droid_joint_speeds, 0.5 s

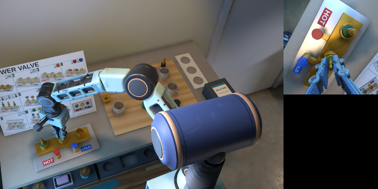R joints -26 45 32 81 -25 61 -74, 433 413 79, 1 1 -100, 69 73 2, 12. Torso joints 348. Base. Camera -262 390 1193, 55 -27 -79, -39 -92 5

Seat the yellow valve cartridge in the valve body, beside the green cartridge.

[0.03, -0.10, 0.03, 0.04, 0.03, 0.03, -0.01, 0.82, 0.000, 0.000, 0.000, 0.000]
